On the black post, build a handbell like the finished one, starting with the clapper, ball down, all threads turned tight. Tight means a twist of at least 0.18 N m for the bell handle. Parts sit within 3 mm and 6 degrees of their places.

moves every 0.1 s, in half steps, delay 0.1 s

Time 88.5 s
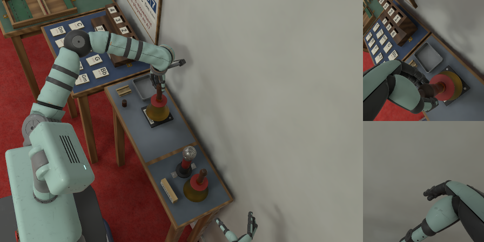C559 R570762326486531594598494517081t513490603i518589604m503590605e508778229 L516803468517589458534455417027t514480604i518440605m503440605e442740461

L505498503499614497500m500506498
L504498500499616497500e498524513
L504496496500618500500
L504496493500616500500
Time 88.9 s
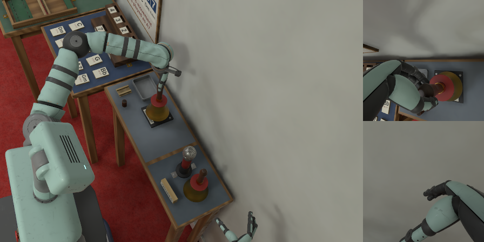C559 R570762326486531594598494517081t513490603i518589604m503590605e508778229 L516803468479589460459455421026t514480604i518441605m503441605e440746464

L504496493498616499500
L501496494498616499500
L499498493500618500500
L497498492500618500500e520520501
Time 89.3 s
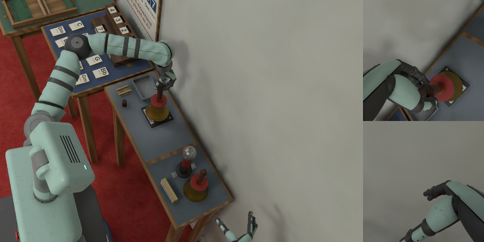C559 R570762326486531594598494517081t513490603i518589604m503590605e508778229 L517803468456589491412455482026t514479604i518441605m503441605e442752466

L495496491499616502500
L495496493501616503500
L495496493502616501500
L492496494500616500500
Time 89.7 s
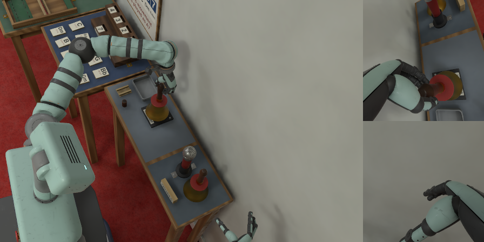C559 R570762326486531594598494517081t513490603i518589604m503590605e509778229 L517803468466589530431455557026t514479604i518441605m503441605e445756466

L489496495499616502500e518510495
L489496495501616503500
L490498497502616501500
L491496500502616501500t499485496i499510498m501506499
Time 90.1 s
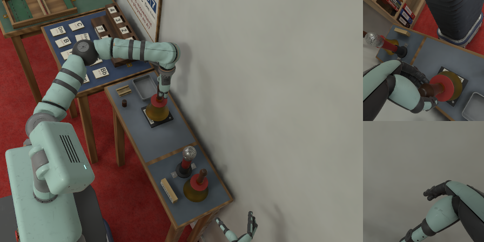C559 R570762326486531594598494517081t513490603i518589604m503590605e508778229 L516803467501589545501455589026t514479604i518441605m503441605e446758466

L490496502502616501500
L491498505502616501500
L491498505502616501500
L493498505500616500500
